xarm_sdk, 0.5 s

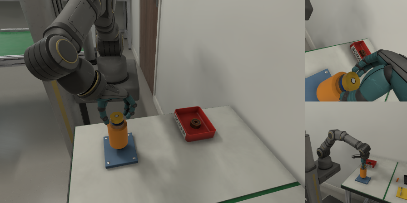R 89 -428 138, 0 -1 -100, 89 45 0, 42, tips 12 12 105, 17 67 106, 3 67 105. Camera 116 -794 467, 14 78 -61, 99 -14 4
arm.set_servo_cartesian([89.0, -427.6, 137.6, -179.9, 0.5, 116.5])
arm.set_gripper_position(442)
arm.move_thumb(12.4, 12.0, 104.7)
arm.move_index(17.2, 66.5, 105.6)
arm.move_middle(3.3, 66.5, 105.4)

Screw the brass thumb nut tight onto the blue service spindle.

arm.set_servo_cartesian([88.1, -427.0, 137.0, -180.2, -0.2, 128.5])
arm.set_gripper_position(444)
arm.move_thumb(12.4, 11.2, 104.7)
arm.move_index(17.2, 66.7, 105.6)
arm.move_middle(3.3, 66.8, 105.4)
